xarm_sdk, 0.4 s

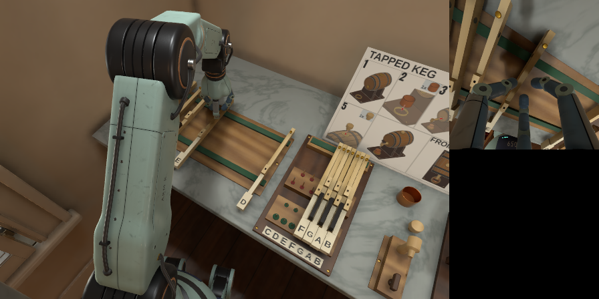R 537 -24 60, 0 0 -100, -38 -92 0, 27, tips 0 -22 147, 19 11 147, -19 10 146. Base. Camera -52 -169 743, 54 12 -84, 17 -98 -2
arm.set_servo_cartesian([536.8, -24.1, 59.7, -179.8, 0.2, -22.4])
arm.set_gripper_position(163)
arm.move_thumb(0.0, -21.7, 146.8)
arm.move_index(18.8, 10.9, 146.5)
arm.move_middle(-18.7, 10.3, 146.4)
base.move(0.0, 0.0, 0.0)

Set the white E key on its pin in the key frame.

arm.set_servo_cartesian([536.7, -25.2, 44.3, -179.8, 0.2, -22.4])
arm.set_gripper_position(164)
arm.move_index(18.9, 11.2, 146.3)
arm.move_middle(-19.0, 10.6, 146.5)
base.move(-0.2, 0.0, 0.0)
